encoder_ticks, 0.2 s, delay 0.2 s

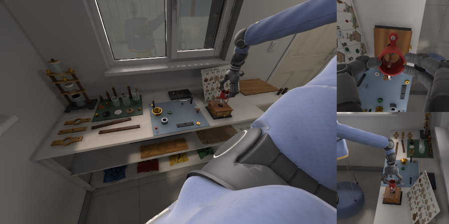R joints 17 126 -43 109 -59 25 -54, 384 -836 181, -1 0 -100, -87 49 0, 45, tips 0 -35 159, 15 31 159, -15 32 160. Torso joints 585. Base. Camera 116 -64 628, 57 -48 -66, -65 -76 0
2247,3486,1563,3286,1375,2338,1437,45,0,-35,159,15,31,159,-15,32,160,585,0,0,2048

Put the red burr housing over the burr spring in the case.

2246,3478,1558,3287,1379,2328,1441,30,0,-26,156,15,22,156,-15,25,158,585,0,0,2048
